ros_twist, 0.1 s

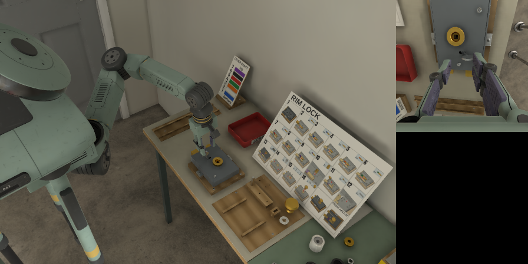R 602 -134 117, 10 -2 -99, -99 11 -11, 38. Base. Camera 21 -814 1106, 43 55 -72, 77 -63 -1

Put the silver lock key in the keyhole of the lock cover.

twist: {linear: {x: -0.035, y: 0.004, z: -0.008}, angular: {x: -0.07, y: -0.39, z: 0.00}}
gripper: {position: 0.038}
cmd_vel: {linear: {x: 0.000, y: 0.000}, angular: {z: 0.00}}
